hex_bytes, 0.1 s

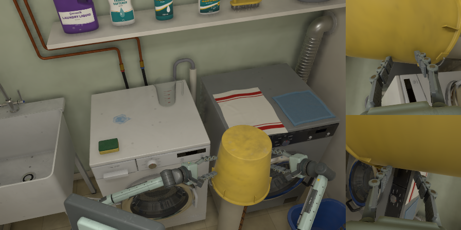R 394 1001 753, -48 55 68, -16 -82 56, 61. L 125 1005 730, 79 36 49, -4 83 -55, 61. Camera 1887, -4 68 73, 100 5 0

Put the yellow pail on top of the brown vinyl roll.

7D475B8728008008007B67A38A485481880B8117DA
